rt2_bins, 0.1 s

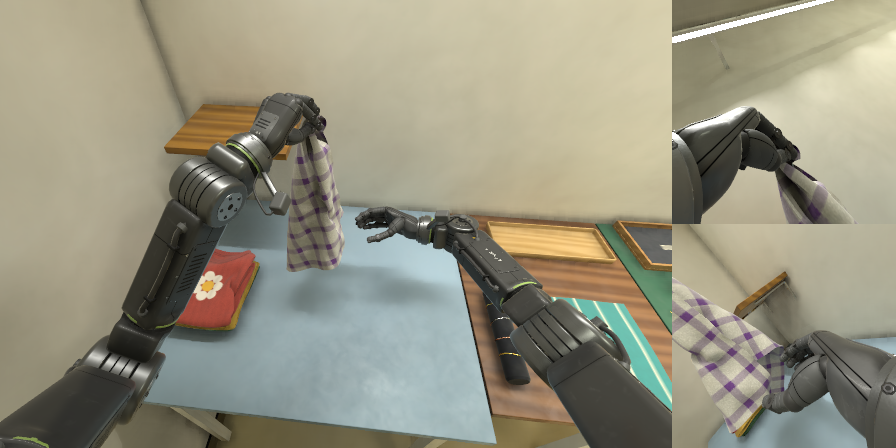R 604 -17 209, -42 89 -16, 90 43 0, 50, tips 13 8 105, 18 70 106, 3 71 106, -10 71 102, -23 72 91. L 576 79 476, 78 -46 -42, -36 21 -91, 0, tips 11 -37 103, 18 -33 102, 5 -45 107, -8 -36 47, -18 -35 42. Base. Camera 135 7 706, 69 6 -72, 9 -100 0

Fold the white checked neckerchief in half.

0 129 132 127 129 128 130 97 128 128 128 128 128 128 128 128 128 128 128 128 128 128 128 128 128 128 128 128 128 255 128 128 128 128 128 128 128 128 128 128 128 128 128 128 128 128 128 128
